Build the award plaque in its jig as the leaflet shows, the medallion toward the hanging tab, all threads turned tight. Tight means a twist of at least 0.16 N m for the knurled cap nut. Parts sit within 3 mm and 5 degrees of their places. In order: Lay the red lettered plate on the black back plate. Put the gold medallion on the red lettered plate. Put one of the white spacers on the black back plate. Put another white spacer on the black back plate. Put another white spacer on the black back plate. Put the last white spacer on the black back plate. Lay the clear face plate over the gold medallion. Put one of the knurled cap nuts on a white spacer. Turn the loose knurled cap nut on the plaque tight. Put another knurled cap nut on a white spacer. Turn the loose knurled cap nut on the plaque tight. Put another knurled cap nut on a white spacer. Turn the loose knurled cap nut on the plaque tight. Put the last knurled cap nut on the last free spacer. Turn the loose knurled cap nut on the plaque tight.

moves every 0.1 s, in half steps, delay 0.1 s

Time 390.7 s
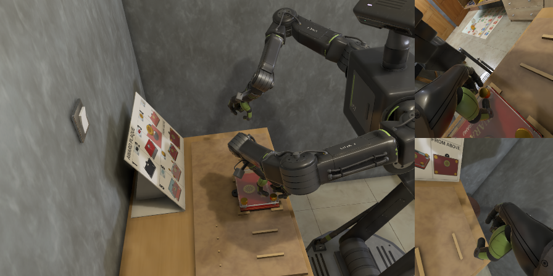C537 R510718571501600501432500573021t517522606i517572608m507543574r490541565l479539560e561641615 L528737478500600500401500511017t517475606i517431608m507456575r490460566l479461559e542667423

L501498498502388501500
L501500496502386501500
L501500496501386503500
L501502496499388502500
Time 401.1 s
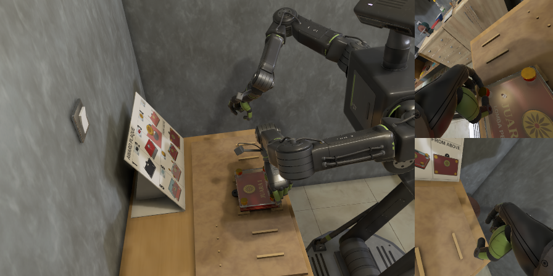C537 R510718571500600501432500573021t517522606i517572608m507543574r490541565l479539560e560641615 L529739478500600500501500600008t517470606i518437608m506456563r490458556l478458551e538658436

L499500497502616501500m500499500r500498499
L499500497502616501500e510476451
L499500497502616501500
L498500499502616501500
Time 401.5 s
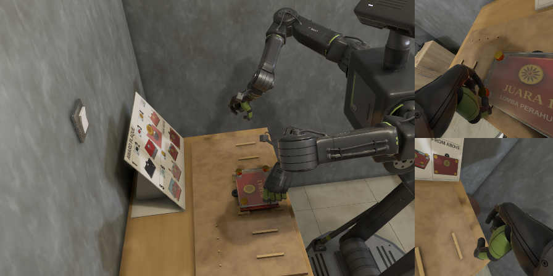C537 R510718571500600500432500573021t517522606i517572608m507543574r490541565l479539560e561641615 L529739477500600499578500563009t517470606i518437608m506455563r490457556l478458551e541651427

L498500499503614499500e531470418
L500500500501616498500e546500385
L500500500502616501500
L500500500502610501500e550490417
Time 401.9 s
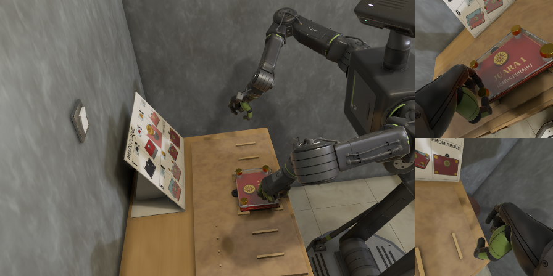C537 R510718571500600501432500573021t517522606i517572608m507543574r490541565l479539560e561641615 L528739477501600499598499481009t517470606i518437608m506455563r490457555l478458551e549647407

L502498501503602499500e544494436
L502498501503574499500e528494461
L502498501504536501500
L502498501
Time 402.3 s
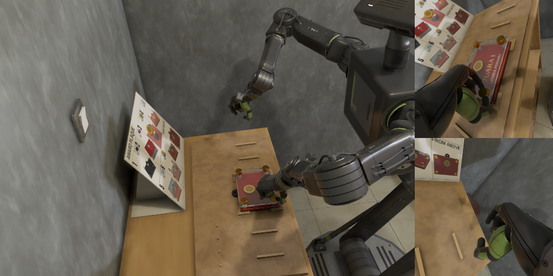C537 R510717571500600501432500573021t517522606i517572608m507543574r490541565l479539560e561641615 L528739477500600499567499426009t518470606i518437608m506455563r490457555l478458551e555645398

hold
hold
L502498501501498498500t500498499i501503499
L502498501501496498500t501500500i500501500e501508498
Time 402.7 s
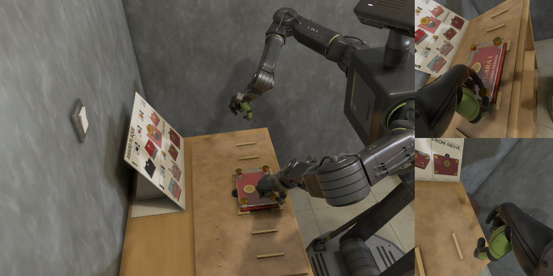C537 R510718571500600501432500573021t517522606i517572608m507543574r490541565l479539560e561641615 L528739477500600500566500425009t518470606i518437608m506455563r490457555l478458551e555645398

L504498501500484500500t500502500i500498500e507534485
L504496501500464500500t499505500i499496500e511564478
L504496499500436500500t499506501i499494499m500501503r500501502l500501501
L503494497498408499500t499505501m500501506r500504504l500501503
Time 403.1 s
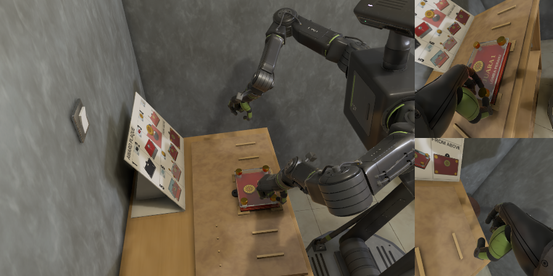C537 R510718570501600501432500573021t517522606i517572608m507543574r490541565l479539560e561641615 L528738477500600500580500440014t517474607i517434608m506455563r490457555l478458551e557656395

L503494499498390499500t500501500r500501505l500501503
L504496501499386502500t500499499m500500506r500501503l501502506e448546584
L503498503499384502500m500500505r500500506
L503498503497384501500m500501505l500500503e450520608
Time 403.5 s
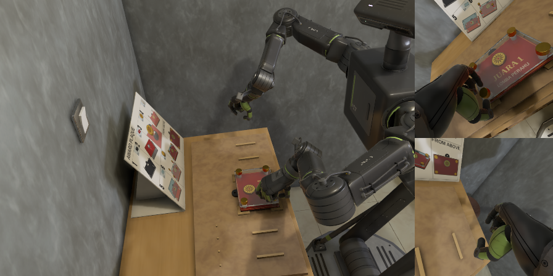C537 R510717571500600501432500573021t517522606i517572608m507543574r490541565l479539560e561641615 L528738477501600501599499516018t517476607i517430608m506456570r490459560l478460556e547668410

L506500500496384499500r500501505l500500502e452474617
L504496499496386501500r500500502l500500502e462452605
L502494501497384501500e476464587
L502496501498382499500e486474563
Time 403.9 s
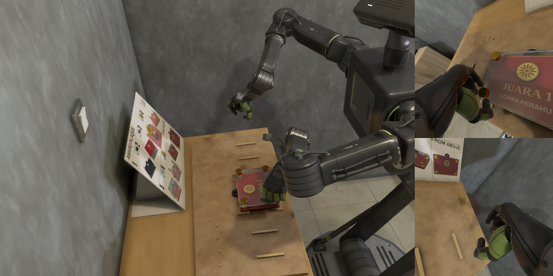C537 R510718571500600501432500573021t517522606i517572608m507543574r490541565l479539560e561641615 L529738478500600501551499586017t517475607i517430608m506457574r490460566l478461559e539662431

L503498499498384499500e493492540
L503496499498384499500e496496524
L500498500500386500500
L500498500500386500500
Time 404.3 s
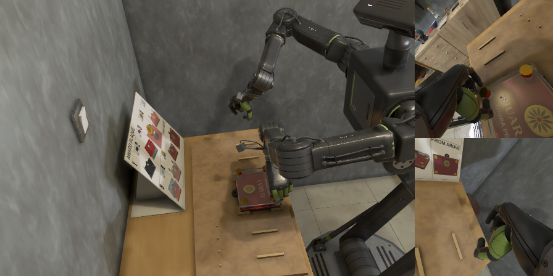C537 R510718571501600501432500573021t517522606i517572608m507543574r490541565l479539560e561642615 L529738478500600500467500594017t517475606i517430608m506457574r490460566l478461560e539662436

L501496498500386500500e507522473
L501498498500384500500
L498500499502386501500
L501502498502386501500
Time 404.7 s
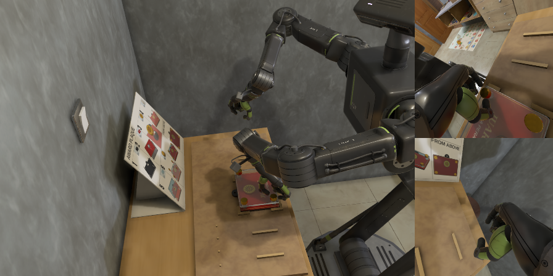C537 R510718571500600501432500573021t517522606i517572608m507543574r490541565l479539560e560640615 L529738478500600500406500535017t517475606i517430608m506457574r490460566l478461560e541666428

L501498498500386500500
L501498496500386500500
L499498496500386500500
L499500497501384503500
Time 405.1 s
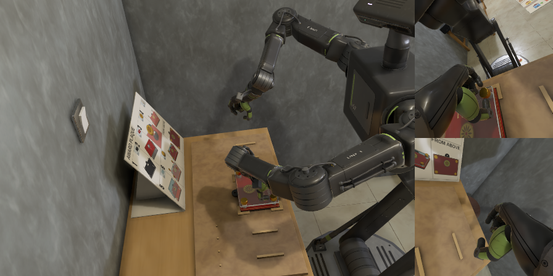C537 R510718571500600501432500573021t517522606i517572608m507543574r490541565l479539560e560640615 L528738478500600499413500451017t517475606i517430608m506457574r490460566l478461560e548668410

L501504498501388503500
L503504497502394501500
L504500499502412501500
L504498499501454503500
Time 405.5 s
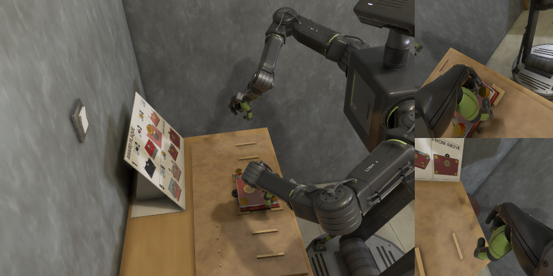C537 R510718570500600501432500573021t517522606i517572608m507543574r490541565l479539560e560640615 L528739477501600499477499403017t517475606i517430608m506457574r490460566l478461560e558666394

L504498501501488503500
hold
hold
L503498499t501495500i501505500
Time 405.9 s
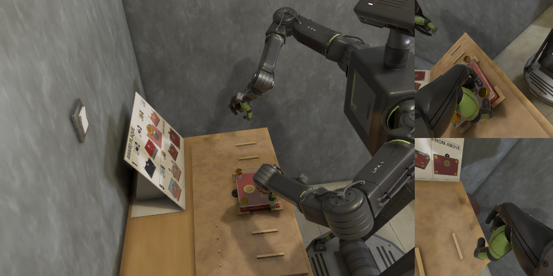C537 R510718571501600501432500573021t517522606i517572608m507543574r490541565l479539560e560640615 L528739477500600500489500401017t517475606i517430608m506457574r490460566l478461560e559665393

L503498499500502500500
L503498499
L503498499500504500500t500498500i500505500
L503498499500514500500t500503500i500501500
